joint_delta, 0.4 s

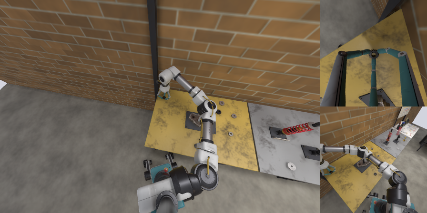R joints 95 35 -74 66 -100 100 -64, 705 -199 51, 1 0 -100, 6 -100 0, 25, tips 0 -18 199, 17 10 199, -16 10 199. Torso joints 207. Base. Camera 207 -23 926, 43 -12 -90, -27 -96 0

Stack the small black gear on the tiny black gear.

R501654532690549550628485t500510498i486492495m514492495 B500500500
